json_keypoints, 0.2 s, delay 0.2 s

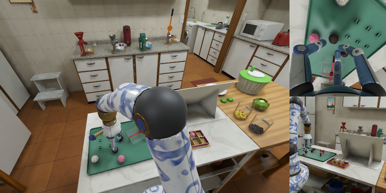R 439 187 65, 0 0 -100, 100 -3 0, 25, tips 0 -42 146, 9 5 147, -9 5 147. Base. Camera 24 131 651, 77 -19 -61, -24 -97 0
{"arm": {"points": [438.3, 187.2, 185.0, 416.3, 187.6, 64.9, 461.5, 186.1, 65.1], "thumb": [0.0, -41.7, 146.2], "index": [8.5, 5.0, 146.5], "middle": [-8.9, 5.0, 147.2]}, "base": [0.0, 0.0, 0.000]}

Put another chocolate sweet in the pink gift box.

{"arm": {"points": [438.5, 190.4, 181.0, 416.8, 191.5, 60.9, 462.1, 190.0, 61.2], "thumb": [0.0, -42.0, 146.2], "index": [8.6, 5.0, 146.5], "middle": [-8.5, 4.9, 147.2]}}
